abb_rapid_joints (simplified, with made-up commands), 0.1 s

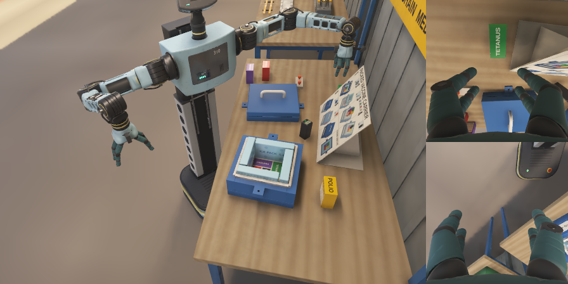R joints -63 73 83 120 93 -110 -76, 306 -466 263, 0 0 -100, 0 100 0, 112, tips 19 -66 131, 19 66 131, -19 66 131, -19 -66 131. L joints 89 100 -87 83 -89 93 -61, 331 627 198, 0 -1 -100, 72 -69 1, 66, tips 19 41 131, 19 -41 131, -19 -41 131, -19 41 131. Torso joints 716. Base. Camera 1110 -527 991, -64 32 -70, 52 85 -10
T_ROB_R: MoveAbsJ [-62.8,72.5,83.0,120.1,92.8,-110.4,-76.4], v10, fine, tool0;
T_ROB_R: g_MoveTo 111.7;
T_ROB_R: Set_thumb [18.6,-65.9,131.2];
T_ROB_R: Set_index [18.6,65.7,131.2];
T_ROB_R: Set_middle [-18.6,65.7,131.2];
T_ROB_R: Set_ring [-18.6,-65.7,131.2];
T_ROB_L: MoveAbsJ [88.8,100.1,-86.6,82.6,-89.4,92.6,-61.1], v10, fine, tool0;
T_ROB_L: g_MoveTo 66.0;
T_ROB_L: Set_thumb [18.6,41.1,130.8];
T_ROB_L: Set_index [18.6,-41.1,131.1];
T_ROB_L: Set_middle [-18.6,-40.6,131.2];
T_ROB_L: Set_ring [-18.6,41.2,131.5];
Set_torso [716.1];
Set_base [0.0,0.0,0.0];

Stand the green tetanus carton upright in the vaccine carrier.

T_ROB_R: MoveAbsJ [-62.8,72.6,83.0,120.0,92.8,-110.4,-76.4], v10, fine, tool0;
T_ROB_L: MoveAbsJ [86.8,90.6,-86.8,61.8,-89.8,90.2,-71.9], v1000, fine, tool0;
T_ROB_L: g_MoveTo 66.4;
T_ROB_L: Set_thumb [18.6,41.8,131.1];
T_ROB_L: Set_index [18.6,-41.8,131.1];
T_ROB_L: Set_middle [-18.6,-41.5,131.1];
T_ROB_L: Set_ring [-18.6,41.9,131.4];
Set_base [0.2,-0.1,0.0];
